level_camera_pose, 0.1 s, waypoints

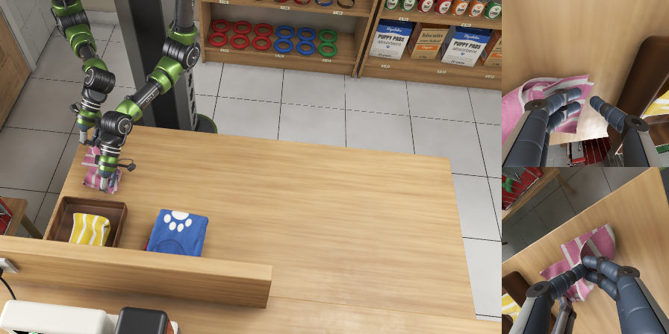R -498 1288 952, -9 98 -16, 48 18 86, 0, tips 0 -6 142, 12 5 144, -12 5 144. L -437 1332 804, -23 96 -18, -9 -20 -98, 12, tips 0 15 145, 12 -14 147, -12 -14 146. Base. Camera 1356, 3 83 56, 100 -4 0
R375822488491598484548518586000t500500500i500500500m500500500 L391833451477596482491480402012t500500500i500500500m500500500 B500500500

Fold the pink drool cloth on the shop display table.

R379819490486596475546528584000t500511495i500489495m500490496 L391833451478596483491481402013i500496502 B500501500
